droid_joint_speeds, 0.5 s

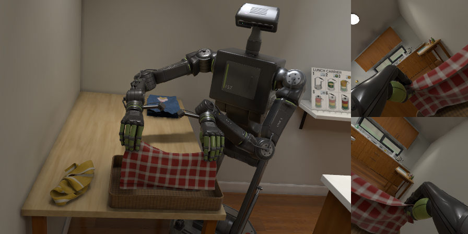R joints 63 36 -63 77 75 -25 -9, 677 -111 211, 42 34 -84, 66 52 54, 0, tips 15 36 125, 20 50 126, 2 48 125, -13 47 122, -28 49 109. L joints 33 -1 -50 101 -50 -109 62, 520 85 193, 42 35 -84, -65 -53 -55, 0, tips 14 -38 125, 20 -54 127, 3 -53 126, -12 -49 122, -28 -48 109. Torso joints 442. Base. Camera 1423 461 722, -80 -47 -38, -54 83 13

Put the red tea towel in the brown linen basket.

[-0.07, -0.06, -0.03, -0.14, 0.09, 0.01, -0.17, 1.00, 0.000, 0.000, 0.000, 0.000, 0.000, 0.000, 0.000, 0.000, 0.000, 0.000, 0.000, 0.000, 0.000, 0.000, 0.000, -0.13, 0.00, 0.04, -0.11, 0.05, 0.12, 0.15, 1.00, 0.000, 0.000, 0.000, 0.000, 0.000, 0.000, 0.000, 0.000, 0.000, 0.000, 0.000, 0.000, 0.000, 0.000, 0.000, 0.000, 0.000, 0.000, 0.000]
